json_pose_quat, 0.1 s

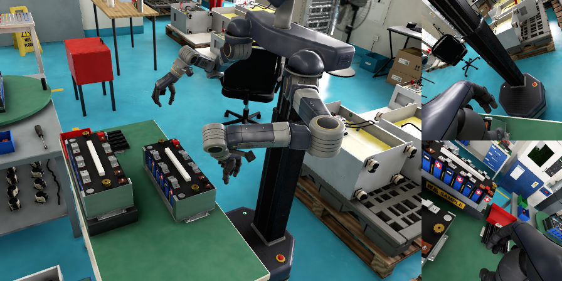R 392 -287 250, 1 2 -100, 99 -10 1, 33, tips 15 23 124, 24 70 125, 7 71 125, -10 40 66, -21 39 60. L 381 286 250, 1 0 -100, 82 57 1, 33, tips 15 -23 124, 24 -71 125, 6 -71 125, -10 -40 66, -21 -39 60. Base. Camera 869 1010 962, -41 -73 -55, -89 46 6
{"right": {"position": [0.392, -0.287, 0.250], "rotation": [0.004, -0.742, -0.670, -0.009], "gripper": 0.033, "thumb": [0.015, 0.023, 0.124], "index": [0.024, 0.070, 0.125], "middle": [0.007, 0.071, 0.125], "ring": [-0.010, 0.040, 0.066], "little": [-0.021, 0.039, 0.060]}, "left": {"position": [0.381, 0.286, 0.250], "rotation": [0.005, 0.464, 0.886, 0.003], "gripper": 0.033, "thumb": [0.015, -0.023, 0.124], "index": [0.024, -0.071, 0.125], "middle": [0.006, -0.071, 0.125], "ring": [-0.010, -0.040, 0.066], "little": [-0.021, -0.039, 0.060]}, "base": [0.000, 0.000, 0.000]}

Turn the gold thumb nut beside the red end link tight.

{"right": {"position": [0.388, -0.297, 0.253], "rotation": [0.004, -0.742, -0.670, -0.007], "middle": [0.006, 0.071, 0.125], "ring": [-0.010, 0.040, 0.065]}, "left": {"position": [0.376, 0.296, 0.254], "rotation": [0.002, 0.465, 0.885, 0.002], "thumb": [0.016, -0.023, 0.124], "little": [-0.021, -0.039, 0.059]}}
